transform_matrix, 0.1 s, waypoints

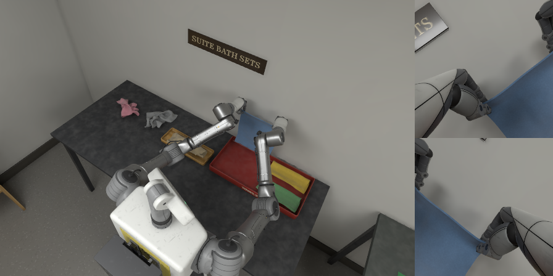R 912 -89 320, 50 8 -86, 85 14 50, 0, tips 17 40 135, 18 55 136, 7 48 68, -11 46 60. L 908 131 320, 50 -7 -86, -86 11 -51, 0, tips 17 -41 135, 17 -58 136, 7 -49 67, -11 -47 60. Base. Camera -189 -292 1433, 55 33 -77, 57 -82 6
right matrix: -0.160 0.854 0.496 0.912 0.987 0.139 0.079 -0.089 -0.001 0.502 -0.865 0.320; gripper: 0.000; thumb: 0.017 0.040 0.135; index: 0.018 0.055 0.136; middle: 0.007 0.048 0.068; ring: -0.011 0.046 0.060
left matrix: -0.124 -0.856 0.502 0.908 -0.992 0.106 -0.066 0.131 0.003 -0.506 -0.862 0.320; gripper: 0.000; thumb: 0.017 -0.041 0.135; index: 0.017 -0.058 0.136; middle: 0.007 -0.049 0.067; ring: -0.011 -0.047 0.060
base: 0.000 0.000 0.000

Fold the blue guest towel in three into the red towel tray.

right matrix: -0.145 0.855 0.498 0.911 0.989 0.125 0.073 -0.090 0.001 0.503 -0.864 0.320; thumb: 0.019 0.064 0.125; index: 0.023 0.032 0.125; middle: 0.007 0.047 0.069; ring: -0.011 0.045 0.061
left matrix: -0.124 -0.856 0.501 0.907 -0.992 0.106 -0.066 0.130 0.003 -0.505 -0.863 0.321; thumb: 0.020 -0.065 0.125; index: 0.022 -0.034 0.126; middle: 0.007 -0.048 0.068; ring: -0.011 -0.046 0.060
base: 0.000 -0.001 0.000
